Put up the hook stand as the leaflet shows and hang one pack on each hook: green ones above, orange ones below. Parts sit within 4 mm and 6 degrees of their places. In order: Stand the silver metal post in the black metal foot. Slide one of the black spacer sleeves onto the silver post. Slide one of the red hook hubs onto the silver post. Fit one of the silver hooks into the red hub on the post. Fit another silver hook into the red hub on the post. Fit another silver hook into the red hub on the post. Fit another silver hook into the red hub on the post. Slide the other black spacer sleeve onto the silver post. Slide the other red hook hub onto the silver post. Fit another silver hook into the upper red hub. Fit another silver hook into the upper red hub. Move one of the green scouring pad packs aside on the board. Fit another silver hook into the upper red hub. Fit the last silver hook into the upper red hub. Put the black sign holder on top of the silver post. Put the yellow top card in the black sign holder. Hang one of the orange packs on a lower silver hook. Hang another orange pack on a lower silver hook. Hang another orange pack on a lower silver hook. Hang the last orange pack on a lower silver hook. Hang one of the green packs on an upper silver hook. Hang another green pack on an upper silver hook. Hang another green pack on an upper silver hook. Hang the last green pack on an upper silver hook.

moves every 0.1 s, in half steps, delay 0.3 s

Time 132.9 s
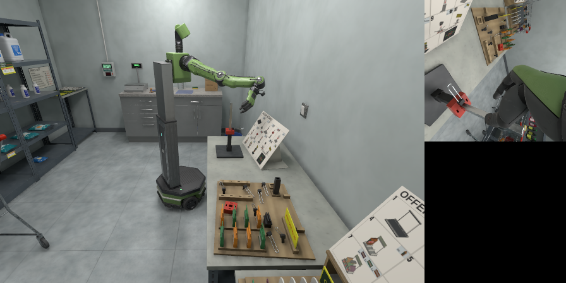C525 R552594605432572516501523403020t515522625i515571626m506544574r490540566e520553656

R482450493530498486500
R482464493525498489500
R487478497516498493500
R494490500
hold
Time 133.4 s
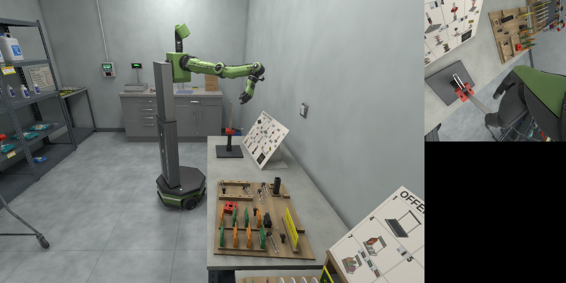C525 R549578603441572537508551414020t515522625i515571626m506544574r490540566e518536651

R500498500
hold
hold
R499500502
B499500501
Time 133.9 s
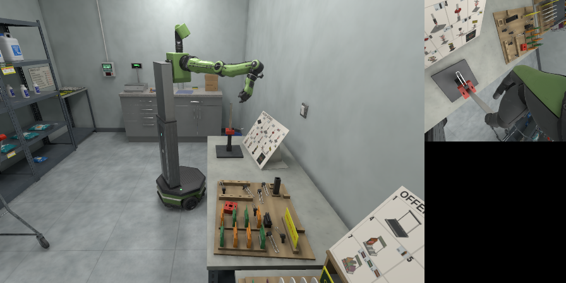C525 R548576603442571539509553416020t515522625i515571626m506544574r490540566e517535650

B496500505
B490500512
B484500518
B479500524
R497498500 B475499530
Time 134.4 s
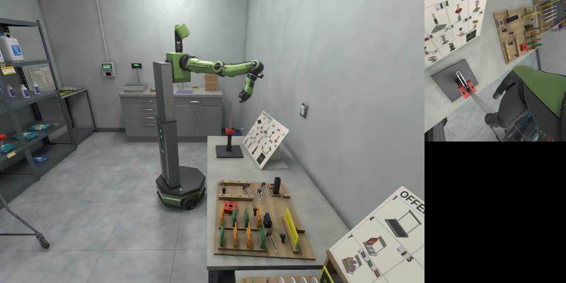C525 R548576604441571539509553416020t515522625i515571626m506544574r490540566e517535650

B470499536
R503500503500498500500 B465499540
B460498544
B456498551
B452498555
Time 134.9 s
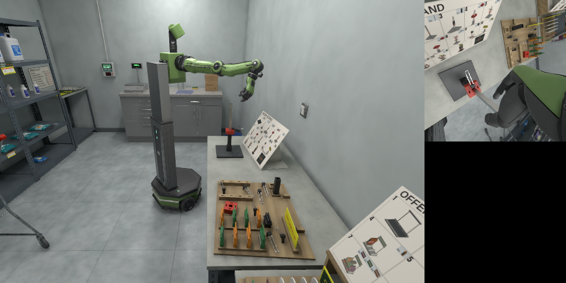C525 R551576612437571532518553417020t515522625i515571626m506544574r490540566e515535654

R497498500 B448497559
B444497565
B440496567
R498500499 B437496571
R498500499 B435495574
